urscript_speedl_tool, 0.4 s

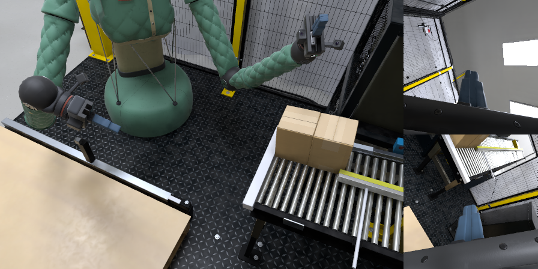R -231 613 520, 87 45 -19, 34 -84 -42, 0. L 317 401 713, -12 -83 -55, -3 -55 83, 0. Camera 1377, 1 77 63, 100 -1 0

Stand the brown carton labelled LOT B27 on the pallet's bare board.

speedl(in_tool([0.087, 0.029, 0.187, 0.12, -0.04, -0.83]), a=5) # right
rq_move(255) # right
speedl(in_tool([0.036, -0.043, -0.001, -0.16, 0.83, -1.15]), a=5) # left
rq_move(255) # left
